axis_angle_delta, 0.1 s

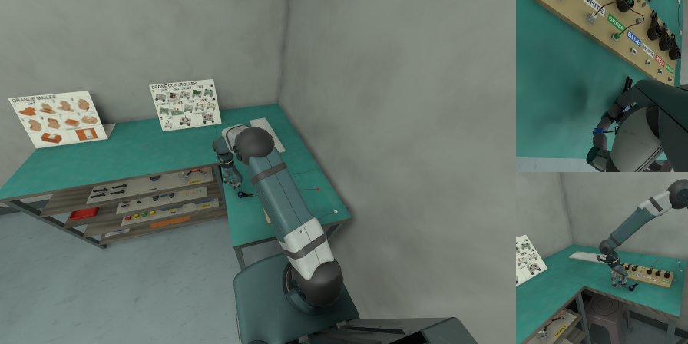R 562 163 26, -3 45 -89, -53 -77 -37, 0, tips 17 36 106, 20 54 108, 6 44 63. Base. Head -14 49. Camera 16 154 746, 64 -16 -75, -25 -97 0

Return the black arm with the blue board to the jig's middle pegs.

position: -0.3 0.4 0.1; rotation: 0.43 -0.37 0.82 7.9; thumb: 0.1 0.4 -0.2; index: 0.1 -0.5 -0.3; middle: 0.0 0.0 0.0
base: 0.0 0.0 0.0
